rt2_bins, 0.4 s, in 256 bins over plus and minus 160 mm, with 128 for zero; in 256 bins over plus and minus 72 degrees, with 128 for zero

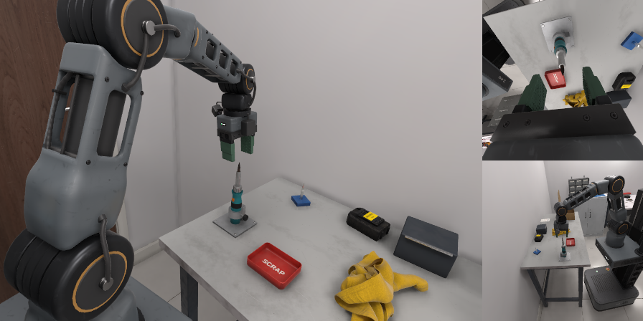R 503 26 1050, 4 -7 -100, 98 -19 5, 60. Base. Camera -60 -319 1317, 79 47 -40, 53 -84 7

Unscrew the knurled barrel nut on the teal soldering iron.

0 135 123 116 134 131 113 92 128 128 128
